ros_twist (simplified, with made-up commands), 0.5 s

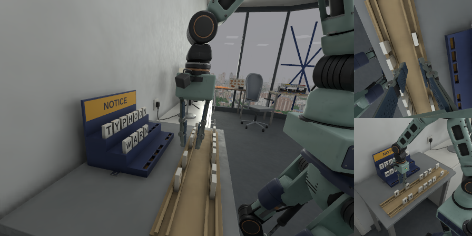R 429 126 130, 0 0 -100, 100 -2 0, 30. Base. Camera 392 544 312, 18 -94 -28, -98 -21 6

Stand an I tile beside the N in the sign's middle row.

twist: {linear: {x: -0.132, y: 0.092, z: -0.076}, angular: {x: 0.02, y: 0.00, z: 0.00}}
gripper: {position: 0.030}
cmd_vel: {linear: {x: 0.000, y: 0.000}, angular: {z: 0.000}}
